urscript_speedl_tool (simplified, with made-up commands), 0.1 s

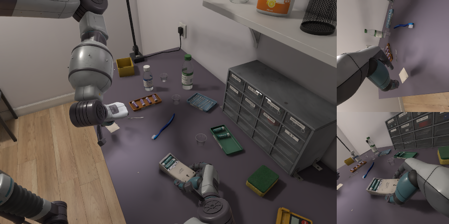R 40 687 460, -58 62 53, 67 0 74, 38, tips 24 17 153, 23 95 155, 9 56 78. L -260 641 706, -42 76 49, -77 -1 -64, 26, tips 21 -25 153, 22 -90 155, 9 -54 93. Camera 703, -2 65 76, 100 3 0

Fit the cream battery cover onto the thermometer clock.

right: speedl(in_tool([0.000, 0.000, 0.000, 0.00, 0.00, 0.00]), a=5)
right: rq_move(207)
right: set_thumb([0.000, 0.000, 0.000])
right: set_index([0.000, 0.000, 0.000])
right: set_middle([0.000, 0.000, 0.000])
left: speedl(in_tool([0.000, 0.000, 0.000, 0.00, 0.00, 0.00]), a=5)
left: rq_move(198)
left: set_thumb([0.000, 0.000, 0.000])
left: set_index([0.000, 0.000, 0.000])
left: set_middle([0.000, 0.000, 0.000])
